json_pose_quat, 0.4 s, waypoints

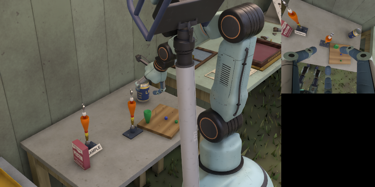R 368 -11 308, 55 -2 -83, -11 -99 -5, 70, tips 0 -43 146, 37 22 145, -37 21 146. Base. Camera -665 917 1119, 65 -56 -52, -66 -75 -2
{"arm": {"position": [0.368, -0.011, 0.308], "rotation": [0.010, -0.956, 0.061, -0.287], "gripper": 0.070, "thumb": [0.000, -0.043, 0.146], "index": [0.037, 0.022, 0.145], "middle": [-0.037, 0.021, 0.146]}, "base": [0.000, 0.000, 0.000]}

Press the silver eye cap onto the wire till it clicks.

{"arm": {"position": [0.363, -0.011, 0.309], "rotation": [0.012, -0.951, 0.062, -0.302], "gripper": 0.069, "thumb": [0.000, -0.042, 0.145]}}
